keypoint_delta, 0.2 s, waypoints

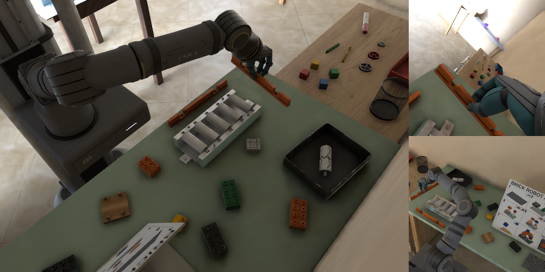R 111 572 632, 0 100 0, 78 0 63, 3, tips 13 32 105, 17 48 105, 3 48 105. Base. Camera 658, -4 80 60, 100 5 0

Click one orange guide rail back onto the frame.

R490496480502499506499499494t501511496i500493497m500496498 B500500500
